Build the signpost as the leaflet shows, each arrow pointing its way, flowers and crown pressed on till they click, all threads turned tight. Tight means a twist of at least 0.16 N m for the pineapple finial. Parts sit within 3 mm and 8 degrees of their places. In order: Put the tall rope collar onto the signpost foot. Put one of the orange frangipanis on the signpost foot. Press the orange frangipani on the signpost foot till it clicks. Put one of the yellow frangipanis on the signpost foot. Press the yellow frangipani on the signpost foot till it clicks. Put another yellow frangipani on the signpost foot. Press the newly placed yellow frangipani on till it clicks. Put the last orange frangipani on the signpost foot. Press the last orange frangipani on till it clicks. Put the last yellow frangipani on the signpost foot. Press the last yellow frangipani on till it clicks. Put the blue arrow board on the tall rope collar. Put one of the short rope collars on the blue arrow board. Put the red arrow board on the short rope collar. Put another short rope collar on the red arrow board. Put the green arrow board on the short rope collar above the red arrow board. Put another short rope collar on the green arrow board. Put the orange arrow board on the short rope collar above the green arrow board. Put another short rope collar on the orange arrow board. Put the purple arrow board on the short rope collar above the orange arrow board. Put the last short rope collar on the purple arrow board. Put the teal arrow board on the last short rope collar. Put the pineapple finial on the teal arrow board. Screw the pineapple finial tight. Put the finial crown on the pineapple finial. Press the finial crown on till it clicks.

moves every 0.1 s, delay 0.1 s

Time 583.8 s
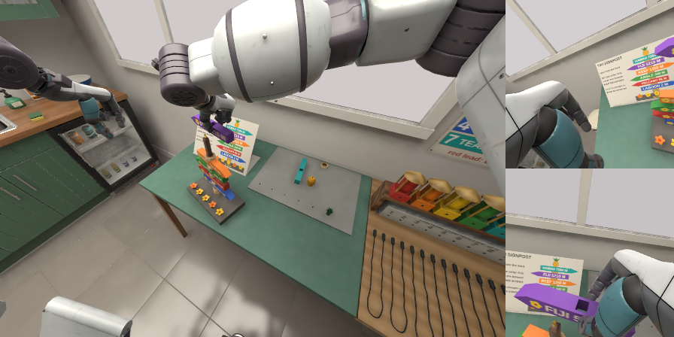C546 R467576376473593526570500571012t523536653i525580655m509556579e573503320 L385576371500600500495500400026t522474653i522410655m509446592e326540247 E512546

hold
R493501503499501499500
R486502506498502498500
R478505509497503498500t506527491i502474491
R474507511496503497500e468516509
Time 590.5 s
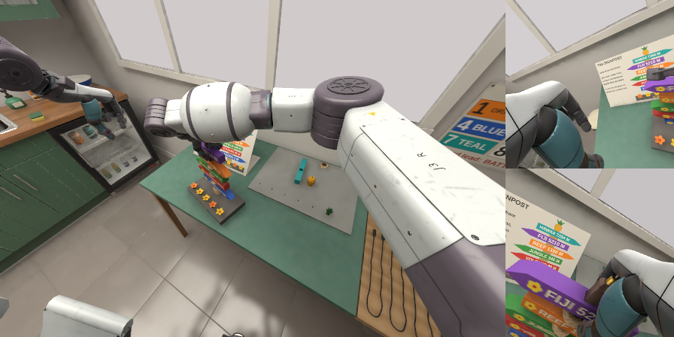C546 R457611382505600505572493569020t522529653i523580654m509557580e544542330 L386577372500600500495500400026t522474653i522410655m509446592e326540247 E512546

Rt500495500m500498509
Rm500499506
R500501500m500500504
hold
Rt500501501
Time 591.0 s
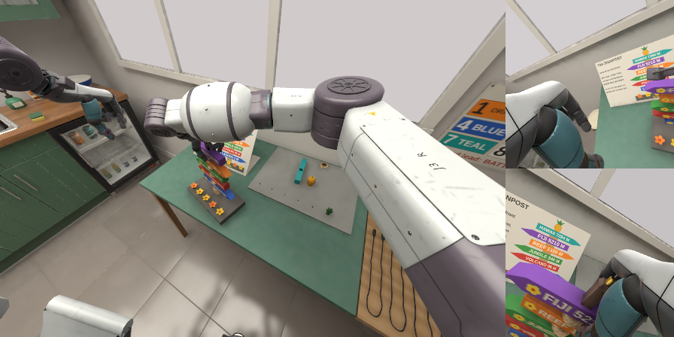C546 R457611382505600505572493569033t521521653i521594655m509554592e544542330 L386577372500600500495500400026t522474653i522410655m509446592e326540247 E512546

Rm500500501
Rt500501500
R500499500501500501500
R501498499501500502500
R502495499502499504500
R503492498504499506500
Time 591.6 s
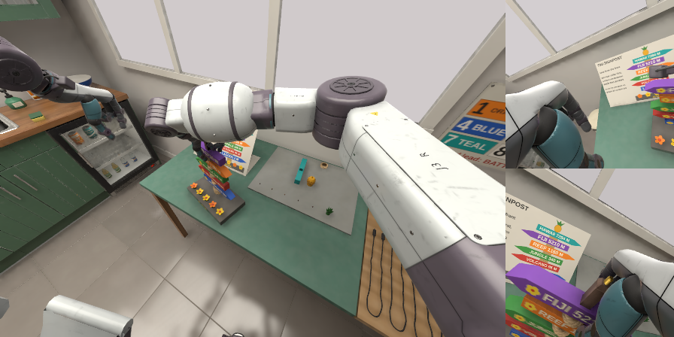C546 R458610381501600507572494569032t522522653i521594655m509554593e547541330 L386577372500600500495500400026t522474653i522410655m509446592e326540247 E512546

R503490498505500507500
R503490497504500508500
R502494498
R501498500501500502500
hold
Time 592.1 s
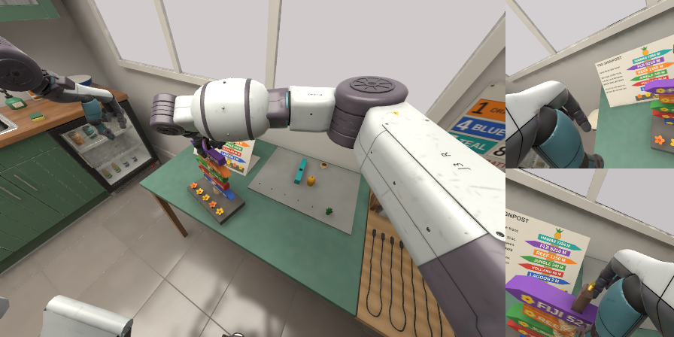C546 R458606381491599513572497569032t522522653i521594655m509554593e554541330 L386577372500600500495500400026t522474653i522410655m509446592e326540247 E512546

R499501500
Rt500498500i500501500
hold
R500499500i500501500
R500498500
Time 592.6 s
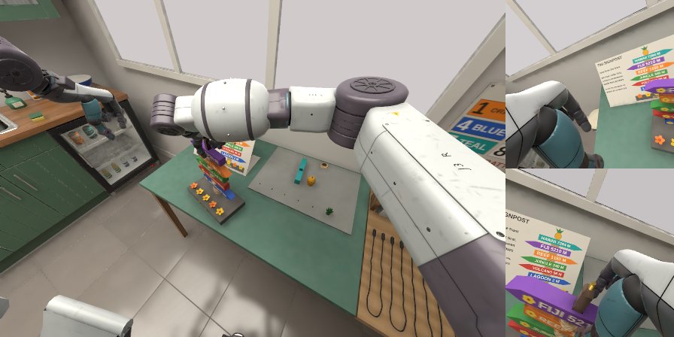C546 R458606381491599513572497569034t521521653i522595655m509555593e554541330 L386577372500600500495500400026t522474653i522410655m509446592e326540247 E512546

R501497500
R504492497e504492500
R507486493e508488499
R514481491
R523480491500501500500e523486497
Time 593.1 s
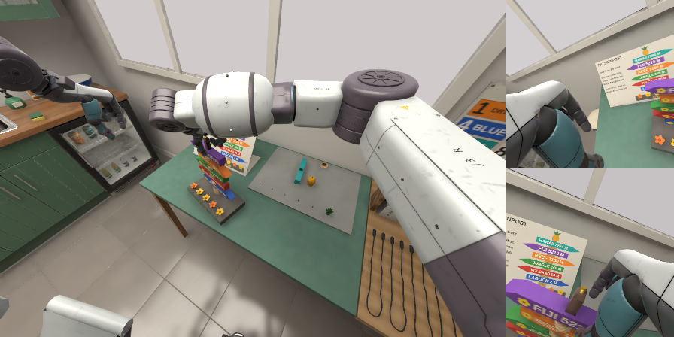C546 R462600378491599514572497569034t521520653i522595655m509555593e558537329 L386577372500600500495500400026t522474653i522410655m509446592e326540247 E512546

R532488498500502501500e529476496
R539498507501503501500e534479494
R546506513501503501500e539494493
R549509516501504502500e543504491
R551512516501504502500e543507490
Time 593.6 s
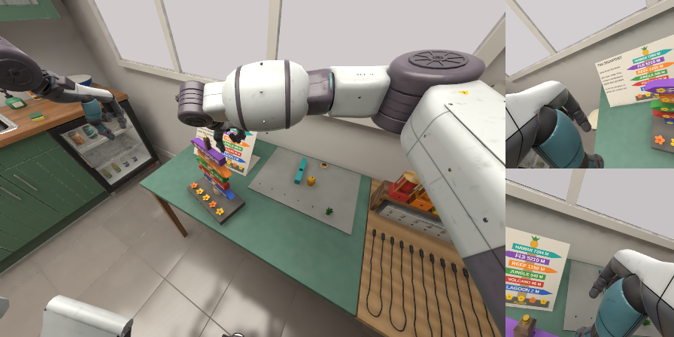C546 R483599382490598516576497565034t521520653i522595655m509555593e578531326 L386577372500600500495500400026t522474653i522410655m509446592e326540247 E512546

R550511516502504502500e541506488
R550512515502504502500e539506487
R549511515502504502500e538506486
R549513515502504502500e536508485
R549512516502504502500e535508484
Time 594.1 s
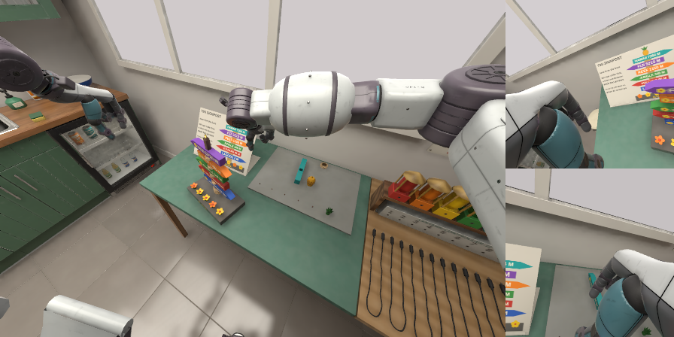C546 R510606391487597520581498559034t521520653i522595655m509555593e599535318 L386577372500600500495500400026t522474653i522410655m509446592e326540248 E512546

R549512516502504502500e533510484
R549517515502504502500e532519483
R549518515503505501500e530518483
R548517515503505501500e527513483
R546521514503504502500e524512483
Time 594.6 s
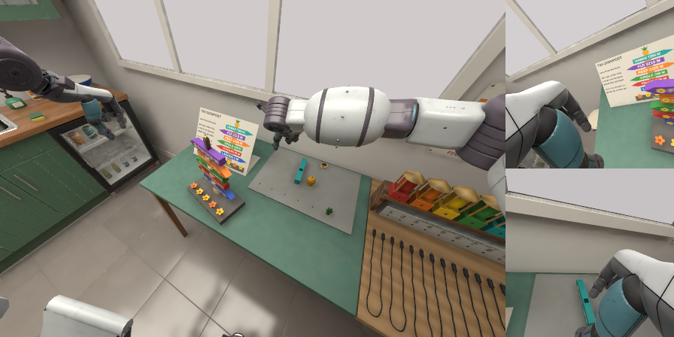C546 R535612399486596525585499553034t521520653i522595655m509555593e613541311 L386577372500600500495500400026t522474653i522410655m509446592e326540247 E512546

R546521515503504502500e522512483
R546522515503504502500e520513484
R545526514503505502500e518515486
R544527514503505501500e516515487
R543527513503505501500e513515487
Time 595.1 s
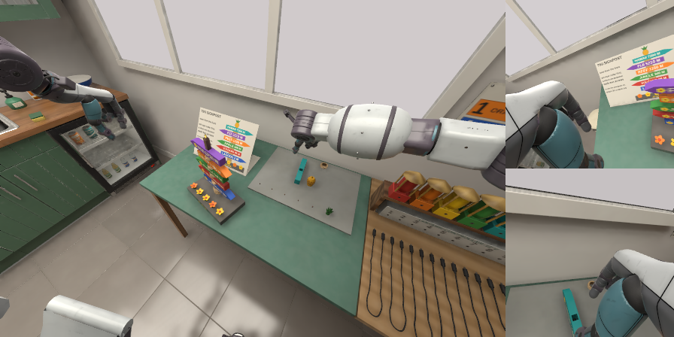C546 R560625407485594530589500545034t521520653i522595655m509555593e625548302 L386577372500600500495500400026t522474653i522410655m509446592e326540247 E512546

R542529513504505502500e511515488
R541530513504504502500e509516489
R541533512503504501500e507518491
R539533512504505501500e505518493
R538534512504505502500e503519494
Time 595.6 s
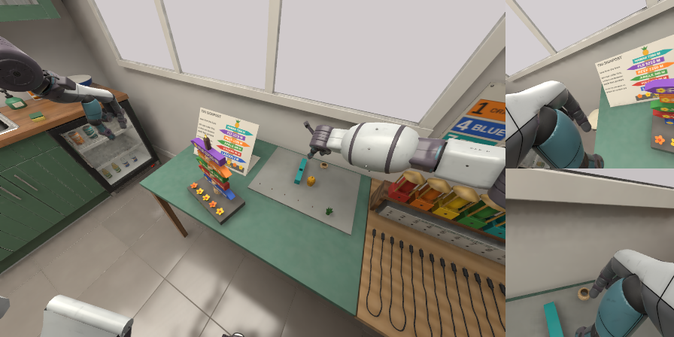C546 R585643415485592537593500537034t521520653i522595655m509555593e631559295 L386577372500600500495500400026t522474653i522410655m509446592e326540248 E512546

R538536512503505501500e501520495
R538534512504505501500e498519496
R537536511504505501500e497521497
R536533511504505501500e495520499
R532532510503504501500e494519500
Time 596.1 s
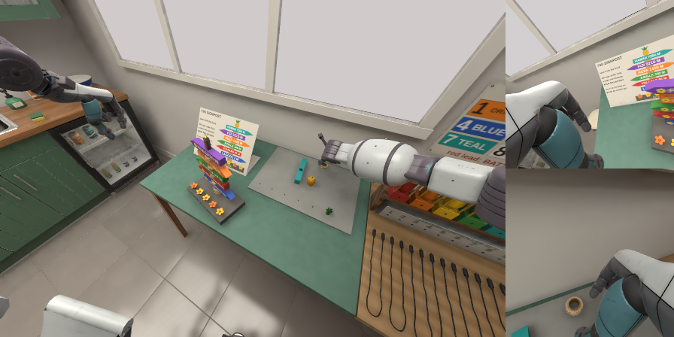C546 R604661421486589543596501529034t521520653i522595655m509555593e630567294 L386577372500600500495500400026t522474653i522410655m509446592e326540248 E512546

R524522509503503501500
R515515505502502500500
R507507503
hold
hold
